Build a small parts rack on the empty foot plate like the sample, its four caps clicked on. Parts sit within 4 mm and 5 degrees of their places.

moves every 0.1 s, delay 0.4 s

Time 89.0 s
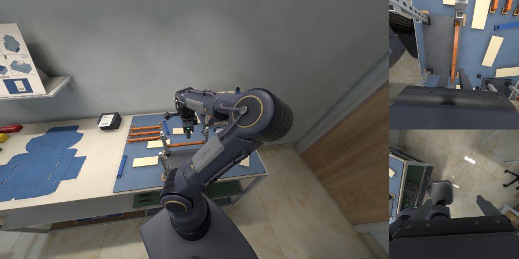C549 R628586234500600500561500421110e570536182 L491627355500600501487499599024e532544292 E553549

hold
hold
B499500500
B491499500
B477497500
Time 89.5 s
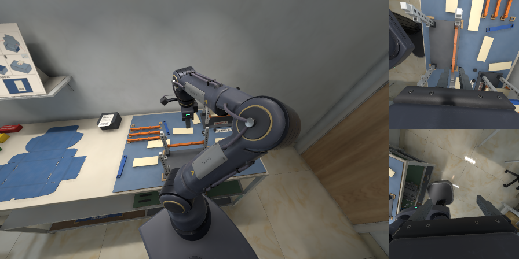C549 R628586234500600500561500421110e570536182 L491614355500600500487500599024e532544289 E553549

B462495501
B449494501
B443493501
B443493501
L501500501 B449494501
B461496500
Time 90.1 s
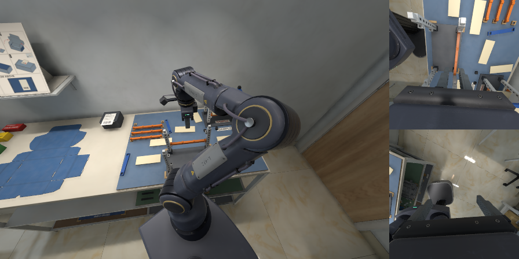C549 R627586233500600500561500421110e566536178 L490614355500600500487500599024e528544287 E553549

B475497500
hold
hold
hold
hold
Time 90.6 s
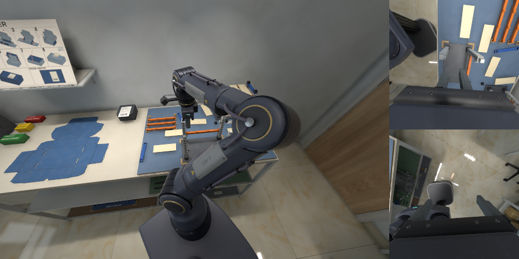C549 R628585234500600500561500421110e571536182 L491614356500600500487500599024e532544290 E553549

hold
hold
hold
hold
L492503507
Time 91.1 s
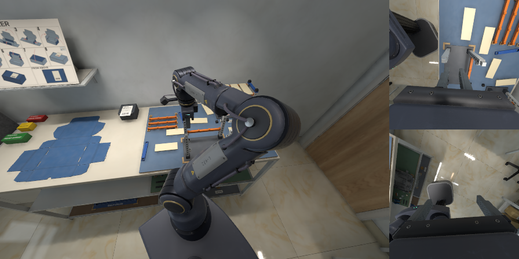C549 R628586234500600500561500421110e570536182 L491614355500600500487500599024e531544289 E553549

L483508516500500500495
L474519527
L469528534
L466534537
L465535538
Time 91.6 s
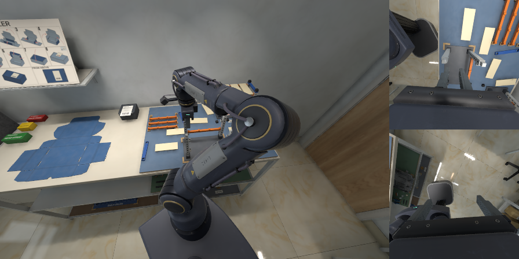C549 R628586234500600500561500421110e570536182 L489615357500600500487500599024e529543294 E553549

L465536537
L466536537
L466536537e480525553
L466536537e483532552
L466538538e482538551
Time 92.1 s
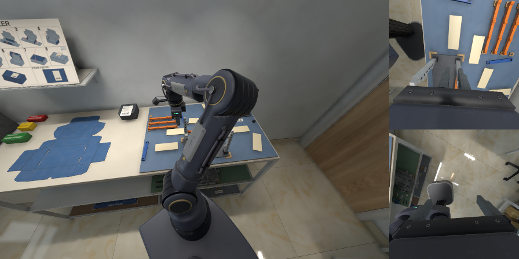C549 R628586234500600500561500421110e570536182 L474630374500600499487501599019e514544318 E553549

L467537537e480540546
L468537534
L470537531
L478531523
L486523515
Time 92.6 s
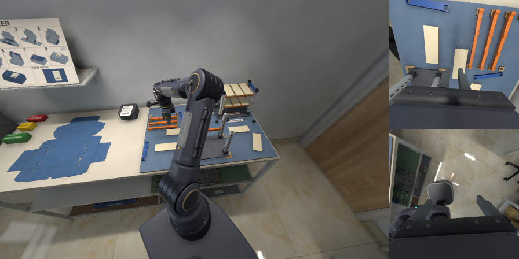C549 R628585234500600500561500421110e570536181 L457649394500600499487501599019e503560343 E553549

L494512506
hold
hold
L500499499
L500500499
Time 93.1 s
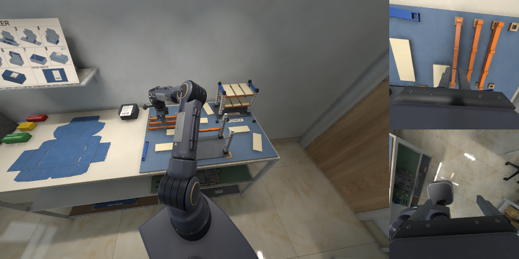C549 R628585234500600500561500421110e571536181 L445664406500600500487500599019e495574355 E553549

L501506499
L502513498
L501515498
L500512499
L499510499
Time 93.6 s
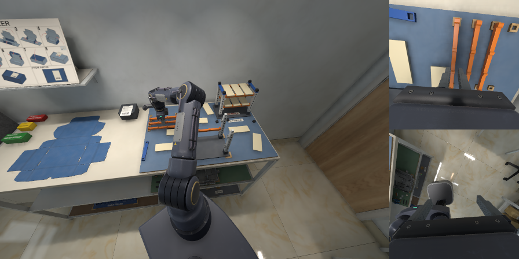C549 R628585234500600500561500421110e570536181 L445665406500600500487500599019e495575355 E553549

L500509499
L500509499
L500507499
L499504499
hold
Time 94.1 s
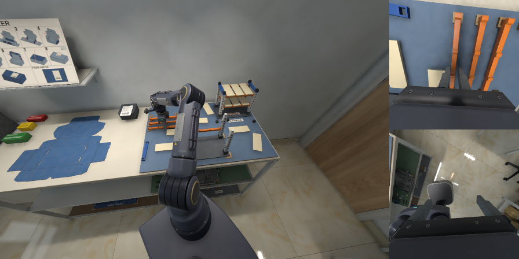C549 R628585234500600500561500421110e570536181 L446672406500600500487500599019e495577357 E553549

hold
L500499499500500500481
hold
hold
hold
hold
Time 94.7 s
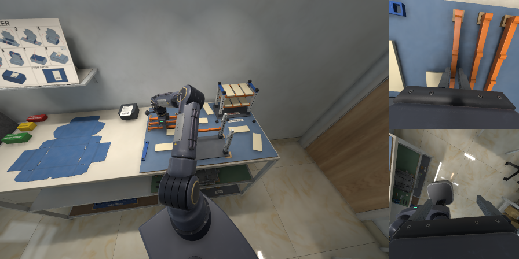C549 R628585234500600500561500421110e570536181 L446675406500600500487500599019e495579358 E553549

hold
hold
hold
L500498499
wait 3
L500491499
L500483499
L500478498e503490495
L500476498e503490495
L500469499e502486492
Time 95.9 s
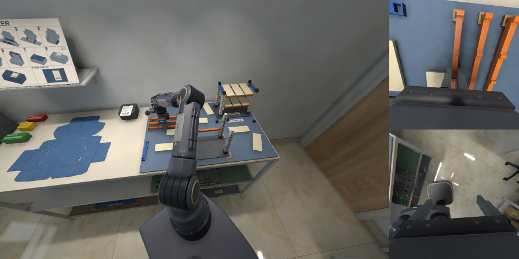C549 R628585234500600500561500421110e570536181 L446674406500600500487500599011e495579357 E553549

L500460499e501482489
L500449499e500478486
L500441498e499476484
L503436496e500473481
L508439492e503473479
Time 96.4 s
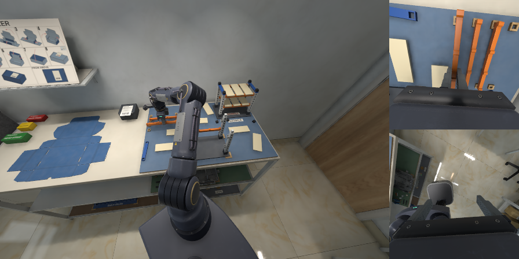C549 R628585234500600500561500421110e570536181 L446659406500600500487500599011e496571353 E553549

L518443487e508471474
L528449481e513470468
L538461475e519470461
L546471469e522470456
L550485467e525475456
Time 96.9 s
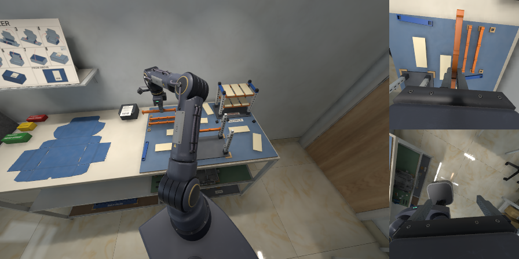C549 R628586234500600500561500421110e571536181 L450629403500600500487500599011e498558343 E553549

L552493466e526481456
L554498465e529486456
L554499464e531491457
L553499465e532496458
L553501465
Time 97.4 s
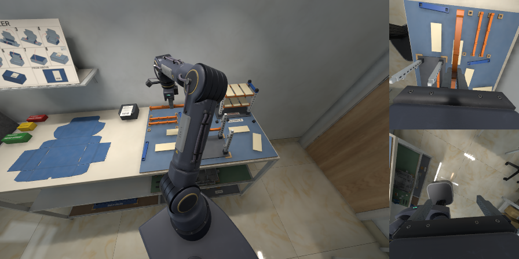C549 R628586234500600500561500421110e570536182 L473617389500600501487499599011e509544321 E553549

L553504466
L552509466
L548519468
L543530472
L533542479
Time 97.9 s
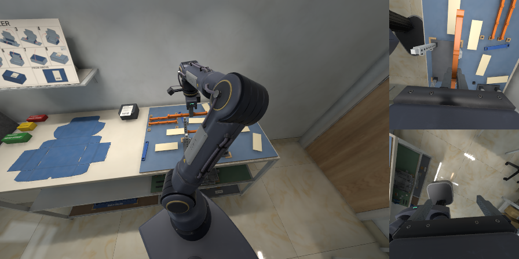C549 R628586234500600500561500421110e570536182 L497617373500600500487500599011e521541304 E553549

L523551485
L511549491
L503541495
L500531495
L500521493
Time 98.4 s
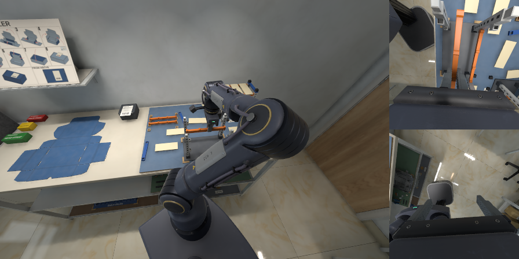C549 R628586234500600500561500421110e570536182 L520635359500600500487500599011e536547289 E553549

L500510494
L499503497
hold
hold
hold
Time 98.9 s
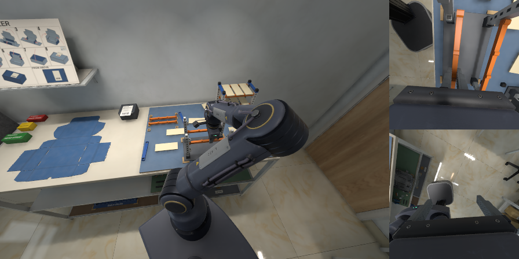C549 R628586234500600500561500421110e570536182 L522649356500600500487500599011e539550292 E553549

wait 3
L498501499
L498502497
L499501495e504502495
L500500493e504502492
L500500491e503501491
L500501491e501499492
L500501493e501499494
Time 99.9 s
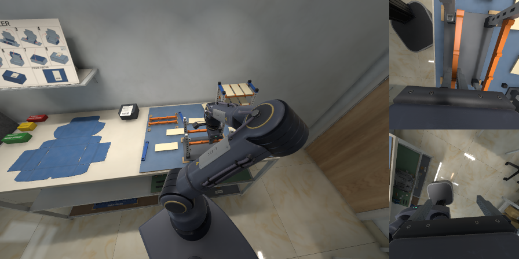C549 R628586234500600500561500421110e570536182 L521650356500600500487500599011e539550292 E553549

L499502495500500501500e501500496
L499503497e501500499
L499504499e501501502
L499505500e501501504
L499506500e502502504
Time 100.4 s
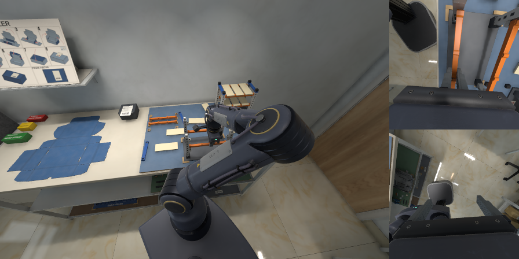C549 R628586234500600500561500421110e570536182 L522651352500600500487500599011e540550289 E553549

L499506500e502502504
L499506500e502502504
Le501501502
hold
hold
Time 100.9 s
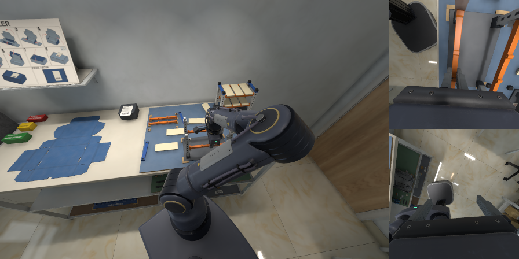C549 R628586234500600500561500421110e570536182 L522654352499600500487500599011e541551290 E553549

hold
L499501499500500500513
hold
hold
hold
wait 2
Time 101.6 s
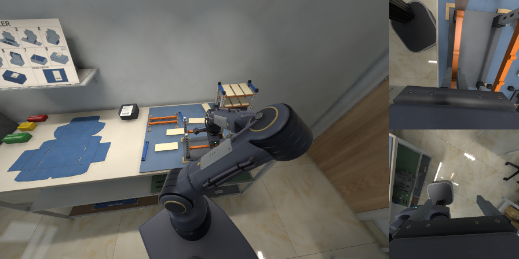C549 R628586234500600500561500421110e570536182 L522654352500600500487499599011e540551291 E553549

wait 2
L499487500
L499476502
L499476508
L500485517500500500540
L501493535500500500540
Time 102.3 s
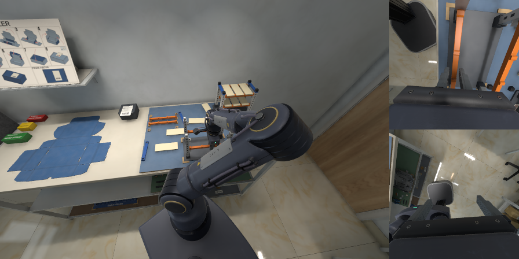C549 R628586234500600500561500421110e570536182 L522655352500600500487500599024e540550290 E553549

L503498550500500500540
L503501560500500500540
L503502562e504522553
L503501563e502525552
L503501562e498528551
